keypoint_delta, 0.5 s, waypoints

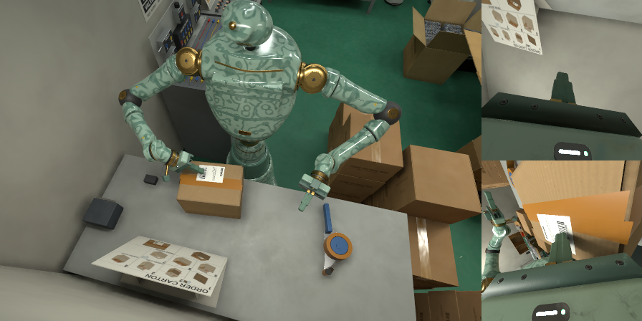R -189 944 474, 74 66 -9, -66 75 6, 0. L 216 907 296, -55 15 -82, 83 0 -55, 0. Base. Camera 1148, -2 87 49, 100 2 0

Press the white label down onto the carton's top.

R518489498501499500502499500 L500500499503501498495501503 B500500500
